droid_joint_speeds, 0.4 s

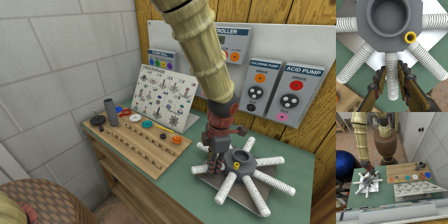R joints 32 28 35 87 0 30 -155, 519 -307 64, 1 -1 -100, -84 -54 0, 26. Torso joints 282. Base. Camera 112 -348 571, 73 39 -56, 45 -89 -3

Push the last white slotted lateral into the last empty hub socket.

[-0.10, 0.09, -0.04, -0.11, -0.42, 0.16, 0.44, 0.86, 0.000, 0.000, 0.001, 0.003]
